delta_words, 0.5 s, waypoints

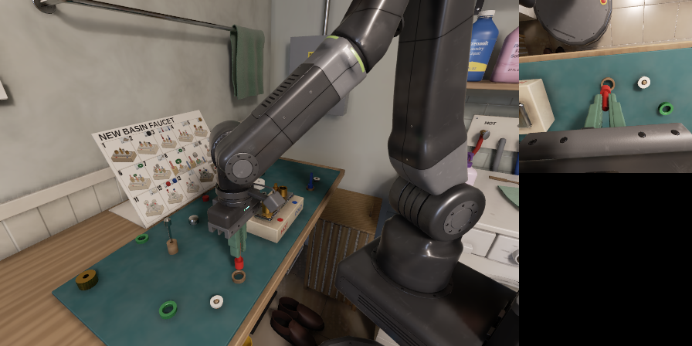R -46 351 383, 0 100 0, -50 0 -86, 9. Base. Camera 441, 0 42 91, 100 0 0

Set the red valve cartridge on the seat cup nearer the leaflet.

R right 33 up 59 away 82 tipaway 0 close 3
